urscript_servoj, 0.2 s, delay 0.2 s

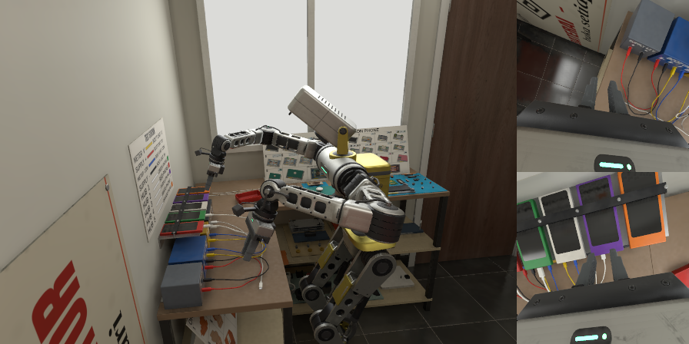R joints 106 31 -97 79 86 -79 49, 595 -164 213, 39 0 -92, -1 -100 0, 26. L joints 132 78 -119 115 85 -79 45, 447 370 205, 43 6 -90, 14 -99 0, 21. Torso joints 373. Base. Camera 448 1152 740, -6 -94 -34, -99 8 -6
servoj([1.8518, 0.5491, -1.6844, 1.3782, 1.5005, -1.3812, 0.8487]) # right
rq_move(195) # right
servoj([2.3006, 1.3611, -2.0777, 2.0116, 1.4802, -1.3749, 0.7797]) # left
rq_move(207) # left
set_torso([0.373])
set_base([0.000, 0.000, 0.0000])

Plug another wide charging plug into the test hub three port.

servoj([1.8444, 0.7693, -1.6960, 1.4222, 1.4249, -1.2559, 0.6977]) # right
servoj([2.3008, 1.3605, -2.0776, 2.0119, 1.4797, -1.3757, 0.7807]) # left
set_base([0.000, 0.000, -0.0001])
